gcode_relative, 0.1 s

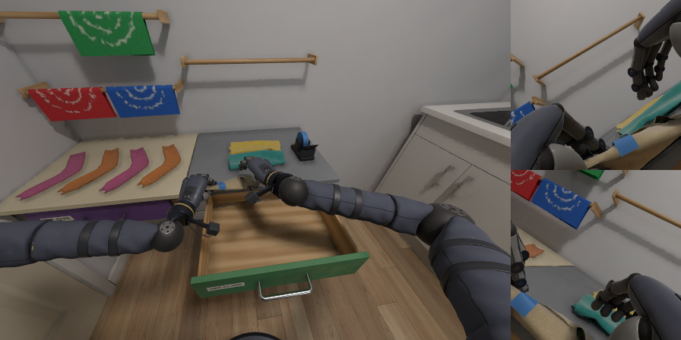R 587 32 857, 45 40 -80, 74 34 58, 58, tips 15 10 125, 21 83 125, 4 83 125, -13 84 122, -27 86 109. L 560 151 842, 75 -16 -64, -64 8 -76, 5, tips 17 -32 126, 25 -56 127, 4 -50 126, -12 -48 120, -27 -49 109. Base. Head 0 39. Camera 136 0 1256, 78 0 -63, 0 -100 0

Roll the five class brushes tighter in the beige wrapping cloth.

T1 G91 G1 X2.3 Y2.1 Z-1.2 A0.0 B0.0 C0.0 S58.0
T2 G91 G1 X-0.1 Y0.6 Z-1.5 A-0.3 B0.0 C-0.5 S0.0
